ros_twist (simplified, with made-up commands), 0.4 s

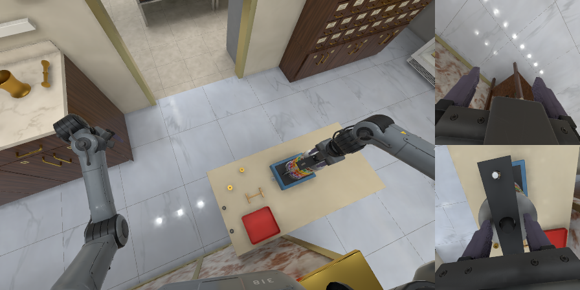R 381 -478 289, 0 -2 -100, -96 -27 0, 54. L 508 431 332, 0 0 -100, 81 -58 0, 94. Base. Camera 216 -6 1012, 36 -4 -93, -11 -99 0

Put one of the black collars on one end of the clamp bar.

right_twist: {linear: {x: -0.009, y: 0.041, z: 0.087}, angular: {x: 0.02, y: 0.00, z: 0.00}}
right_gripper: {position: 0.040}
left_twist: {linear: {x: 0.000, y: 0.000, z: 0.000}, angular: {x: 0.00, y: 0.00, z: 0.00}}
left_gripper: {position: 0.094}
cmd_vel: {linear: {x: 0.000, y: 0.000}, angular: {z: 0.000}}
